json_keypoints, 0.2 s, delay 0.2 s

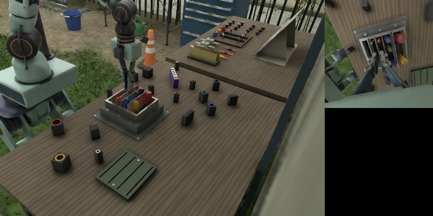R 406 145 135, 0 1 -100, 100 -5 0, 8. Base. Camera 936 -522 660, -39 70 -60, 86 52 5
{"arm": {"points": [405.3, 144.1, 255.2, 391.6, 145.6, 135.1, 419.8, 144.1, 135.2]}, "base": [0.0, 0.0, 0.000]}

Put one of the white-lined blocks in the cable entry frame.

{"arm": {"points": [420.6, 94.8, 275.3, 393.1, 97.5, 155.4, 448.0, 93.8, 155.3]}, "base": [0.1, 0.0, 0.000]}
